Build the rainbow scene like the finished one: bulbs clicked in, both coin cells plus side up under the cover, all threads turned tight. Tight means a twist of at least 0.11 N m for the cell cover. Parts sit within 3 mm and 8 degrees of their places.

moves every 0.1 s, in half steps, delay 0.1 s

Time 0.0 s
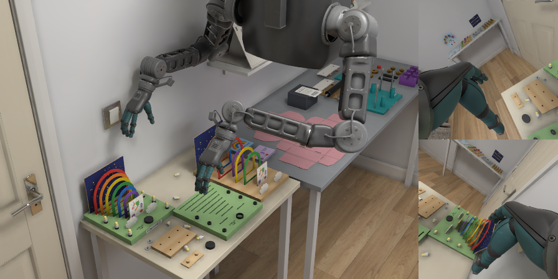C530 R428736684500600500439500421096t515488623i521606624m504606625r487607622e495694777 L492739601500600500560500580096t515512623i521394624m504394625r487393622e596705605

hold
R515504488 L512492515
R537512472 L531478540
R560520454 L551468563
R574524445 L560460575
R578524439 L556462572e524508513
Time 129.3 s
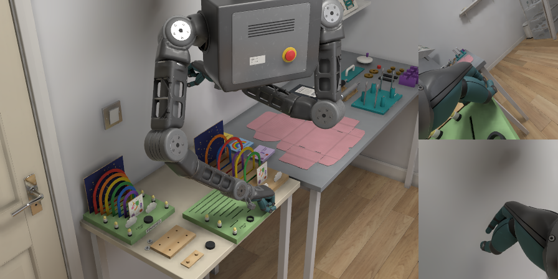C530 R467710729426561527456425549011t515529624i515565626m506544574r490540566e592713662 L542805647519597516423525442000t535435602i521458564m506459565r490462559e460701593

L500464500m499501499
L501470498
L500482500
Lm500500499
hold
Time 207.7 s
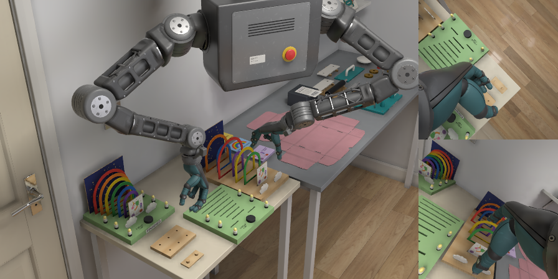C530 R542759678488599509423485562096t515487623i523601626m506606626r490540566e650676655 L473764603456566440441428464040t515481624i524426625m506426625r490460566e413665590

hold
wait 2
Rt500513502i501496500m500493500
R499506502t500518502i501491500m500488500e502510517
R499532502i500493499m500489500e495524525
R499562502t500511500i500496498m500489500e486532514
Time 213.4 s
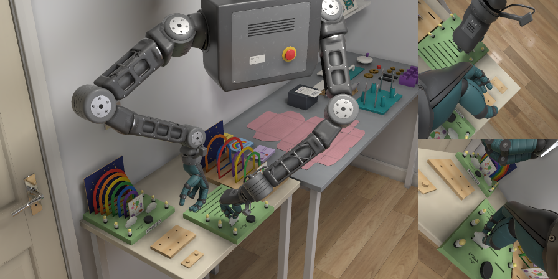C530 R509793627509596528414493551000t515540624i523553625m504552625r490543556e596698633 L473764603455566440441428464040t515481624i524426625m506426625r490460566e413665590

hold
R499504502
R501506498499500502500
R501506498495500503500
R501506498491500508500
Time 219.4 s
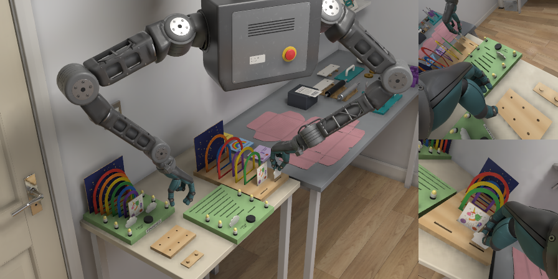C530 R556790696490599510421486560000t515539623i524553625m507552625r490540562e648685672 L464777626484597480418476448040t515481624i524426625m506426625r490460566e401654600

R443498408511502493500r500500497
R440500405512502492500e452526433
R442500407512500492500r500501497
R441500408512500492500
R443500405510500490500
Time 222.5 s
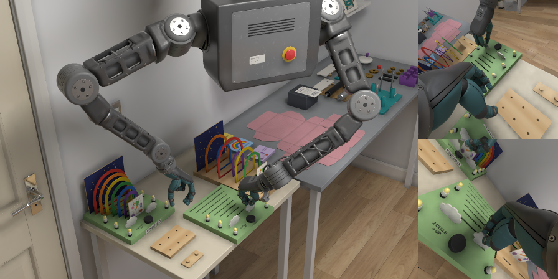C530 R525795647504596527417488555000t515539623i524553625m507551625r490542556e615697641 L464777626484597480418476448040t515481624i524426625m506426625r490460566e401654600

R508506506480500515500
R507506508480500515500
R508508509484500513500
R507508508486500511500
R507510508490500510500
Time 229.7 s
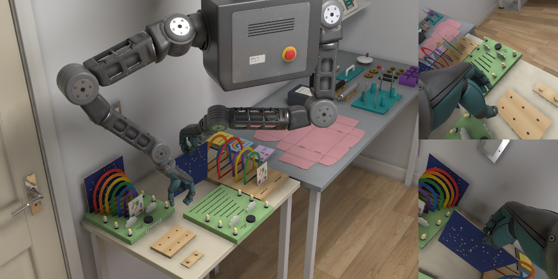C530 R473760677490598514422484560000t515541624i523555625m505552626r490542557e587714667 L464777626484597480418476448040t515481624i524426625m506426625r490460566e401654600

R556502422m500489493r500501499e543486466
R542502439504502498500e533488475
R524500468
R509502486
R500500500
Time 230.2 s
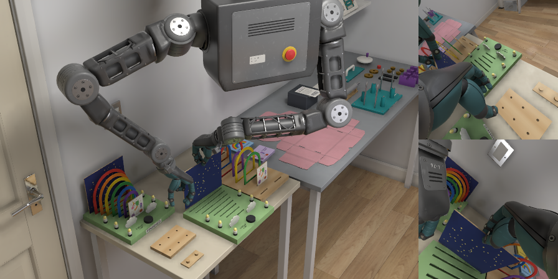C530 R484760662491598518422482560000t515541624i523555625m505552625r490543556e597711659 L464777626484597480418476448040t515481624i524426625m506426625r490460566e401654600

hold
R499498502498496499500
R499498502497486495500t501521491m500489494
R497498503495478491500
R501502506496482492500
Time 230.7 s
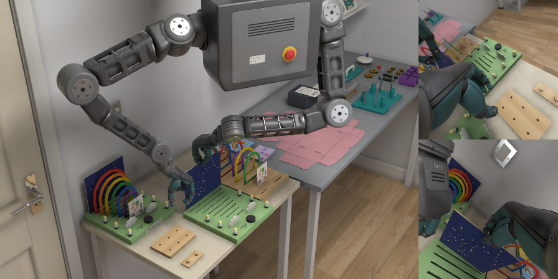C530 R483760662493598516418485555000t515541624i523555625m506552625r490543556e597712660 L464777626484597480418476448040t515481624i524426625m506426625r490460566e401654600

R502506507
R506508505
R506506505
R508504506
R508502506
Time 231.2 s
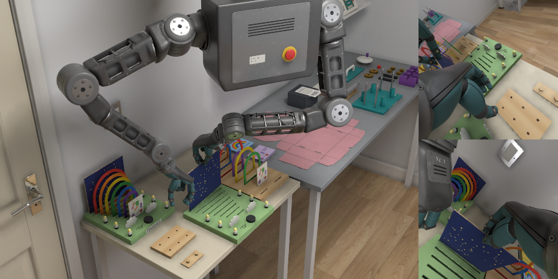C530 R484761663495599515415488551000t515541624i523555625m506552625r490543556e598712662 L464777626484597480418476448040t515481624i524426625m506426625r490460566e401654600

R511502506
R512502504
R512502504
R510500503
R502500501
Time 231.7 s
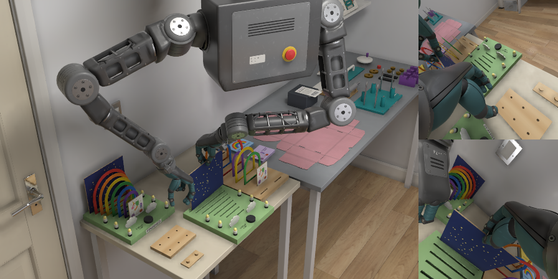C530 R487762665495599515415488551000t515541624i523555625m506552625r490543556e601712663 L464777626484597480418476448040t515481624i524426625m506426625r490460566e401654600

R494502498
R489502494
R491500492
R492500491
R492500491
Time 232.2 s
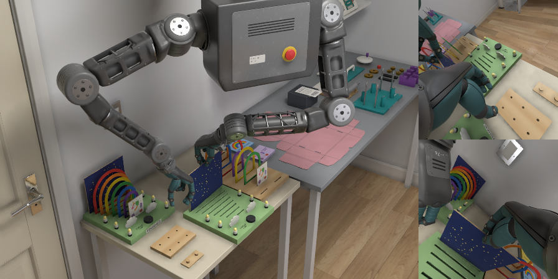C530 R486762664495599515415488551000t515541624i523555625m506552625r490543556e600712663 L464777626484597480418476448040t515481624i524426625m506426625r490460566e401654600

R492500491
R492500491t500520492
R494502495
R496504499496500502500
R501506506493500502500
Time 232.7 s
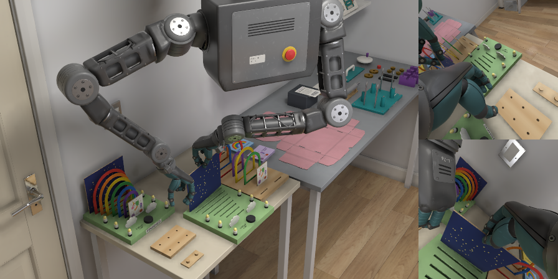C530 R484763662495599515415488551000t515541624i523554625m506552625r490543556e597712661 L464777626484597480418476448040t515481624i524426625m506426625r490460566e401654600

R502508510493500502500
R502508510494498501500
R502506510496500502500
R504506511495500503500
R505508509494500501500
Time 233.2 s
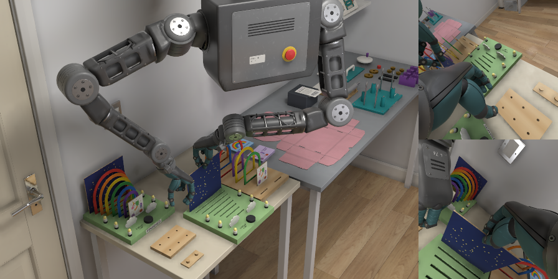C530 R484764664493599510415489551000t515541624i523554625m506552625r490543556e599712663 L464777626484597480418476448040t515481624i524426625m506426625r490460566e401654600

R504508511494500501500
R504506508496500502500
R504508508
R503510505
R502508504
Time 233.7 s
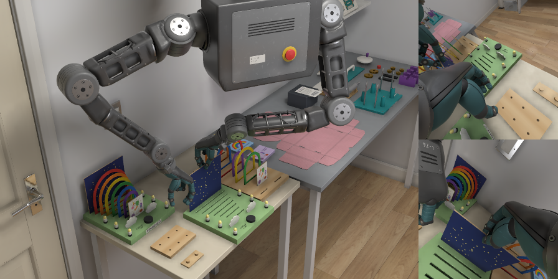C530 R485767666492599506415490552000t515541624i523554625m506552625r490543556e601712665 L464777626484597480418476448040t515481624i524426625m506426625r490460566e401654600

hold
hold
Rt500519492 L500496500
R501498498t500509497i499495498m499495497 L500474500
R501494498t500499500i500501500m500501500 L500450500
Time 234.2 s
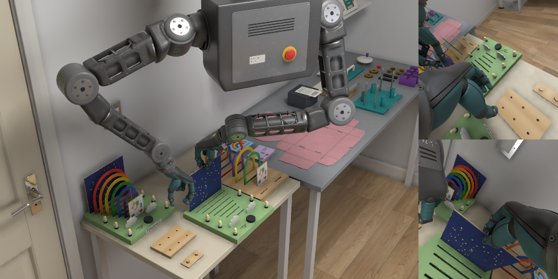C530 R486767666492599506415490552000t515541624i523554625m506552625r490543556e601712666 L464777626484597480418476448040t515481624i524426625m506426625r490460566e401654601

R501490498t500498500i500503500m500502500 L500440500
R500484500t500496500i500504500m500504500 L500446500
R500476500t500488500i500512500m500512500r500499503 L500466500
R499468502t500487499m500513500r500499505e500500503
R500458500t500491500i500507500r500499505e502500501
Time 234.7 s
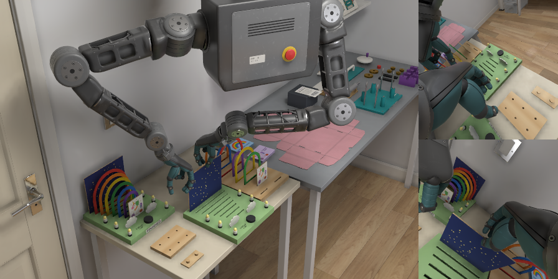C530 R486763666492599506415490552015t515532625i523563625m506561625r490542557e601712665 L464765626485597480418476448040t515481624i524426625m506426625r490460566e395644608

R500446500r500499506e500500497
R500434497m500501500r500499505
R500428500r500499504
R500434500
R500450500
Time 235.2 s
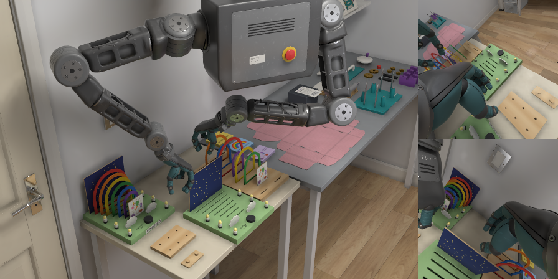C530 R486748666492599506415490552027t515526625i523567625m506568625r490541565e601712664 L464765626485597480418476448040t515481624i524426625m506426625r490460566e395644608

R500472500
hold
hold
hold
R500496500 L500496500
R500482500e499484504 L500482500e499484504
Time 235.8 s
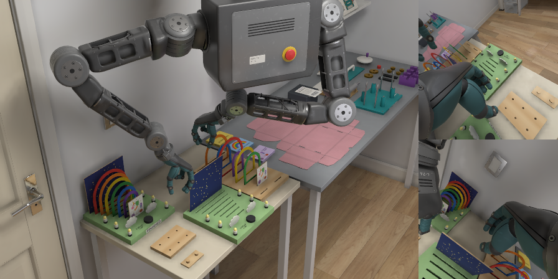C530 R486742666492599506415490552027t515526625i523567625m506568625r490541566e601712662 L464765626485597480418476448040t515481624i524426625m506426625r490460566e395644608

R498466499e499466504 L500466500e499466502
R498456499e499454502 L500456503e500456500
R500460500e500456500 L501458498e503460497
R500470500e502466501 L500470500e503470497
hold
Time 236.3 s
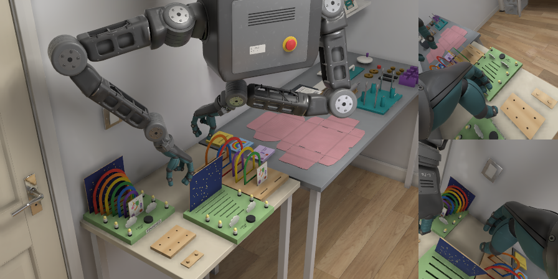C530 R486733666492599506415490552027t515526625i523567625m506568625r490541566e600704663 L464756626485597480418476448040t515481624i524426625m506426625r490460566e395636609

hold
L500500500
hold
hold
B500500502
B501499509
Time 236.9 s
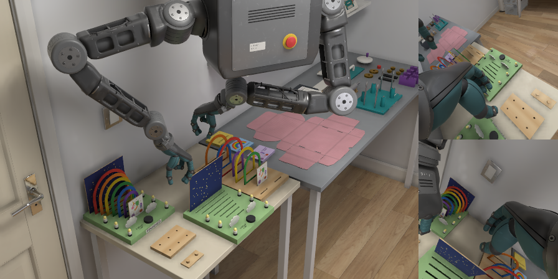C530 R486733666492599506415490552027t515526625i523567625m506568625r490541566e600702663 L464755626485597480418476448040t515481624i524426625m506426625r490460566e395634609

B502498516
B501498515
hold
hold
hold
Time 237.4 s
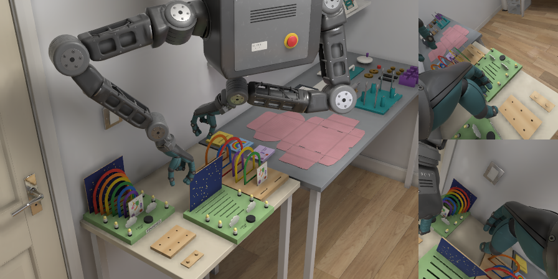C530 R486733665492599506413490549027t515526625i523567625m506568625r490541566e600702666 L466755624485597480420476445040t515481624i524426625m506426625r490460566e397634604

hold
hold
hold
R513514525500502500500
R526532549502504501500
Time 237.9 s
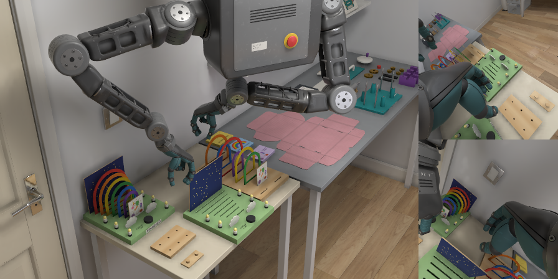C530 R486733665491599506413490549027t515526625i523567625m506568625r490541566e600702666 L466755624485597480420476445040t515481624i524426625m506426625r490460566e397634604

R536544571502506501500
R538548575500506503500
R541550581500506503500
R543550582502508501500
R541550581502508501500
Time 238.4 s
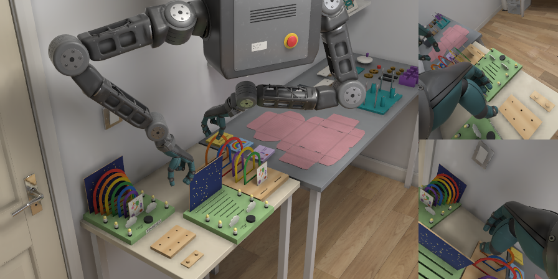C530 R495745684490599507416488553027t515526625i523567625m506568625r490541566e611701675 L466755624485597480420476445040t515481624i524426625m506426625r490460566e397634604

R540552579502506501500e537488548
R541552581502506501500
R543550582502508501500
R542550579500508503500
R539548577500506503500
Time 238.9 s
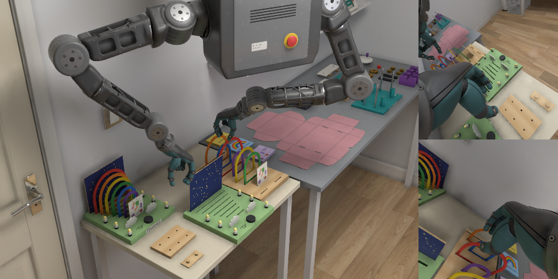C530 R506758705490599509420486558027t515526625i523567625m506568625r490541566e620698686 L466755624485597480420476445040t515481624i524426625m506426625r490460566e397634604

R533540566500506500500
R525530551500504500500
R515518529
hold
hold
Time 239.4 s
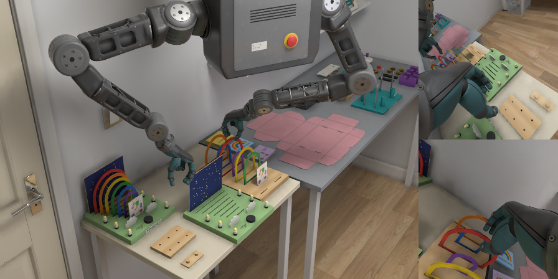C530 R513766718489599509422486561027t515526625i523567625m506568625r490541566e625695692 L466755624485597480420476445040t515481624i524426625m506426625r490460566e397634604

hold
R489510504t500506500i500496500m500495500
R482522508
R483522507502500501500t500506500i500496500m500495500
R495516503t500506500i500496500m500495500
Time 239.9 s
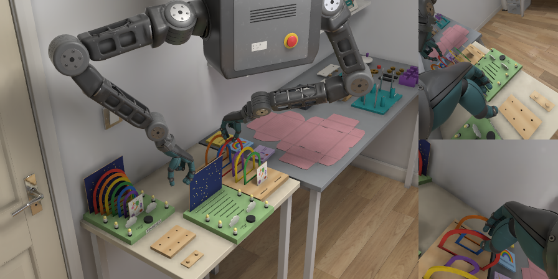C530 R510768719489599509422486561018t515531625i523564625m506563625r490541566e622696692 L466755624485597480420476445040t515481624i524426625m506426625r490460566e397634604

R500510500t500505500i500496500m500495500
Rt500506500i500495500m500495500
Rt500506500i500495500m500495500
Rt500506500i500495500m500495500
Rt500505499i500495500m500495500
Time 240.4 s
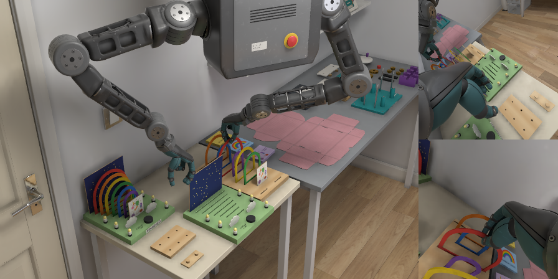C530 R510770719488599509422485561003t515539625i523557625m506556625r490541566e621697691 L466755624485597480420476445040t515481624i524426625m506426625r490460566e397634604

Rt500502499i500495500m500499500
Rt500503499i500499500m500498499
R500498500t501512496i499497498m499495497r500500499
R500488500t502520493i498493497m499491496r500500497e503498508
R500476500t502524490i498490495m499489494e506496511
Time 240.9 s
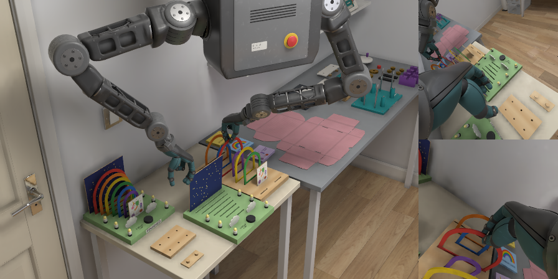C530 R510770719488599509422485561000t515540625i523555625m506554626r490541565e621697691 L466755624485597480420476445040t515481624i524426625m506426625r490460566e397634604

R502466501r500500497e509494511
R501462498r500500497
R500474500t502521491
Rr500500497
R500500500
